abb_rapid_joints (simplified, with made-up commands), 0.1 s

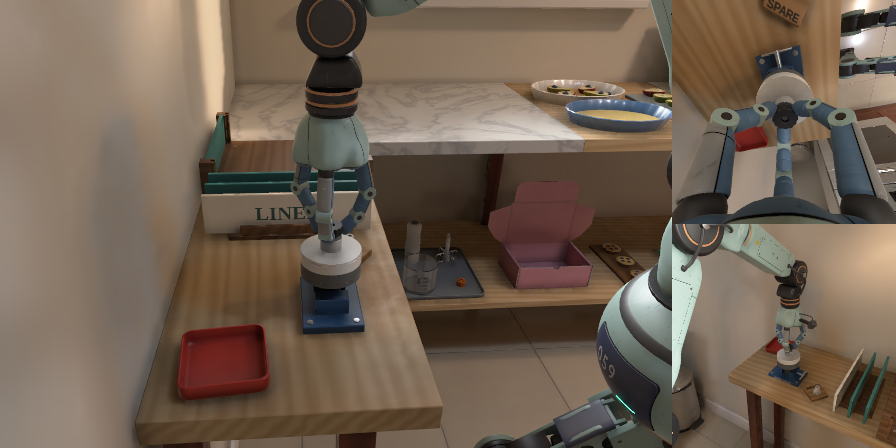R joints 6 12 100 1 57 -144, 453 -44 125, 0 0 -100, -74 68 0, 22, tips 0 -18 146, 17 10 146, -17 10 146. Torso joints 155. Base. Camera 501 572 456, -8 -88 -47, -100 8 1
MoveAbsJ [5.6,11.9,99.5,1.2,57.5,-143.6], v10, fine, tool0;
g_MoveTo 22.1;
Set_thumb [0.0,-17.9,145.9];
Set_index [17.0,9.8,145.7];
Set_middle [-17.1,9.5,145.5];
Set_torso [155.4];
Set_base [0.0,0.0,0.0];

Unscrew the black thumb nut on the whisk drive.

MoveAbsJ [5.6,11.7,99.4,1.1,57.7,-163.6], v10, fine, tool0;
g_MoveTo 7.6;
Set_thumb [0.0,0.5,136.2];
Set_index [-5.6,-3.9,131.7];
Set_middle [6.9,0.5,132.5];
Set_base [-0.3,-0.1,0.0];
